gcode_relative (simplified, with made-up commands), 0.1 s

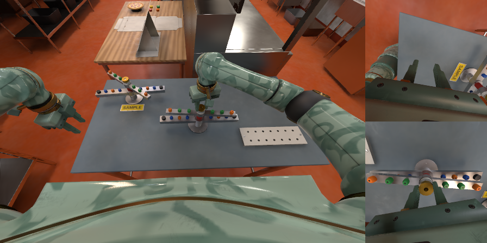R 446 -96 160, 0 0 -100, -24 97 0, 33. L 350 396 188, 0 -2 -100, 100 1 0, 39. Base. Camera 101 -2 616, 51 -1 -86, -3 -100 0

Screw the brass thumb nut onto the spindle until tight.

T1 G91 G1 X0.0 Y0.0 Z0.0 A0.0 B0.1 C-4.7 S23.2
